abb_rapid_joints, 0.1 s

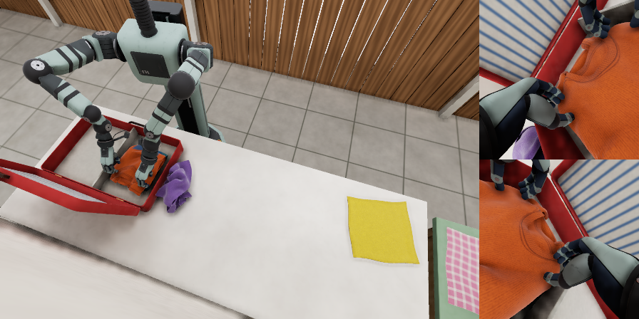R joints 108 27 50 112 43 32 -18, 506 -119 57, 0 1 -100, 99 10 0, 30, tips 13 18 104, 18 61 105, 4 60 105, -10 61 102. L joints 115 6 33 99 19 17 -24, 542 40 56, 0 0 -100, -92 39 0, 30, tips 13 -18 104, 17 -61 105, 3 -61 105, -11 -61 102. Torso joints 728. Base. Camera 933 532 1082, -48 -9 -87, -17 99 0
T_ROB_R: MoveAbsJ [108.2,27.3,49.6,112.2,43.5,31.7,-18.2], vmax, fine, tool0;
T_ROB_R: g_MoveTo 29.9;
T_ROB_R: Set_thumb [12.8,17.9,104.2];
T_ROB_R: Set_index [17.6,60.5,105.1];
T_ROB_R: Set_middle [3.6,60.4,105.1];
T_ROB_R: Set_ring [-10.2,61.2,102.3];
T_ROB_L: MoveAbsJ [115.1,6.5,33.3,99.0,19.2,16.6,-24.3], vmax, fine, tool0;
T_ROB_L: g_MoveTo 30.3;
T_ROB_L: Set_thumb [12.5,-18.1,104.4];
T_ROB_L: Set_index [17.4,-60.7,105.1];
T_ROB_L: Set_middle [3.0,-61.3,105.0];
T_ROB_L: Set_ring [-10.8,-61.0,102.4];
Set_torso [727.8];
Set_base [0.0,0.0,0.0];

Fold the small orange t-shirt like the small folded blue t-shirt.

T_ROB_R: MoveAbsJ [105.1,26.3,48.2,109.8,40.9,33.4,-19.5], vmax, fine, tool0;
T_ROB_R: g_MoveTo 30.6;
T_ROB_R: Set_thumb [12.3,17.3,104.5];
T_ROB_R: Set_index [17.7,61.3,105.8];
T_ROB_R: Set_middle [3.6,60.3,105.1];
T_ROB_R: Set_ring [-10.3,61.4,102.3];
T_ROB_L: MoveAbsJ [111.8,5.7,32.3,96.8,17.7,17.9,-25.2], vmax, fine, tool0;
T_ROB_L: g_MoveTo 30.1;
T_ROB_L: Set_thumb [12.5,-17.6,104.4];
T_ROB_L: Set_index [17.5,-61.2,105.0];
T_ROB_L: Set_middle [2.9,-61.7,105.1];
T_ROB_L: Set_ring [-10.5,-60.9,102.5];
